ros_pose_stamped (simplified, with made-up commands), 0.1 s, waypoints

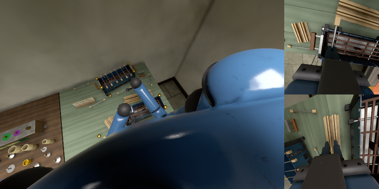R 439 -186 148, 14 -25 -96, -99 4 -15, 16. L 303 -5 168, 19 -1 -98, -4 -100 0, 4. Base. Camera 85 -26 890, 39 -18 -90, -42 -91 0
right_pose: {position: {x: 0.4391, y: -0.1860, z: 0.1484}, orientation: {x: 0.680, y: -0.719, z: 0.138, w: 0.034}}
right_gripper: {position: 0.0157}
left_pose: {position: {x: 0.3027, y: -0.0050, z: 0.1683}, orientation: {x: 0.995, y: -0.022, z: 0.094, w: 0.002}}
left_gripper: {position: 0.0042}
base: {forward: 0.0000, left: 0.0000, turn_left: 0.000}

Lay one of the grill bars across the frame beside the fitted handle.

right_pose: {position: {x: 0.5086, y: -0.1448, z: 0.1256}, orientation: {x: 0.678, y: -0.724, z: 0.095, w: 0.088}}
left_pose: {position: {x: 0.2907, y: -0.0081, z: 0.1525}, orientation: {x: 0.996, y: -0.024, z: 0.092, w: 0.004}}
left_gripper: {position: 0.0000}
base: {forward: 0.0002, left: -0.0003, turn_left: 0.000}
